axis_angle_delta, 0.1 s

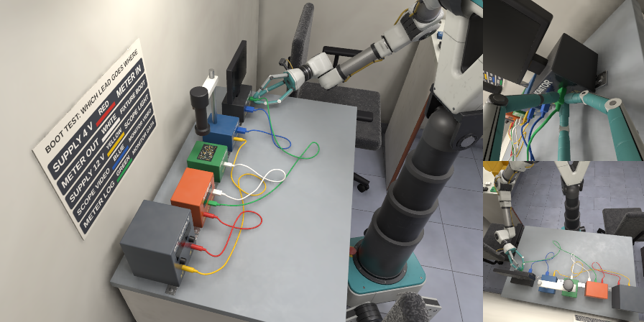R 391 -482 835, 92 34 -21, -20 -6 -98, 1, tips 0 -13 196, 4 3 199, -3 3 199. Base. Camera 624 592 1635, -12 -69 -71, -99 16 0

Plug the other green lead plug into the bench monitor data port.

position: -0.1 0.0 0.0; rotation: -0.37 -0.61 0.70 0.1; gripper: 8.1; thumb: 0.0 -4.5 0.4; index: 4.5 2.5 0.1; middle: -4.6 2.5 0.1
base: 0.0 0.0 0.0
